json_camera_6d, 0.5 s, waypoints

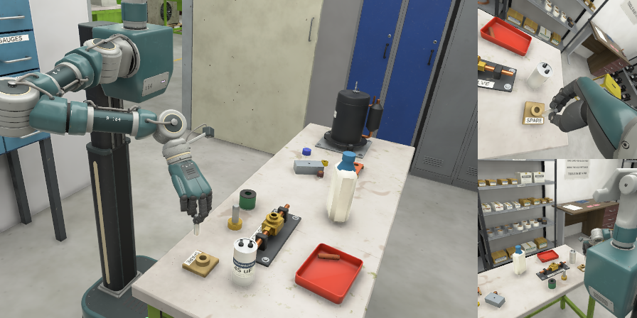R -100 137 937, -6 89 45, 62 39 -68, 6, tips 16 33 124, 23 54 125, 7 54 126, -10 41 57, -21 40 52. Base. Camera 1525, 7 -89 -44
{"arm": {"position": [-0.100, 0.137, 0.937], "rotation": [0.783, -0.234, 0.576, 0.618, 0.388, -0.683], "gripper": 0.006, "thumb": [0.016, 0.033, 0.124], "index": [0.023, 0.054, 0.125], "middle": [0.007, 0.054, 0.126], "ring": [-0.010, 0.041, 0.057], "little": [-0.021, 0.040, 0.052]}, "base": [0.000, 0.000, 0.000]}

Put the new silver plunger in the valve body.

{"arm": {"position": [-0.018, 0.112, 0.983], "rotation": [0.520, -0.357, 0.776, 0.852, 0.284, -0.441], "gripper": 0.000, "thumb": [0.015, 0.040, 0.122], "index": [0.023, 0.052, 0.124], "middle": [0.006, 0.048, 0.123], "ring": [-0.010, 0.043, 0.056], "little": [-0.021, 0.041, 0.051]}, "base": [0.000, 0.000, 0.000]}
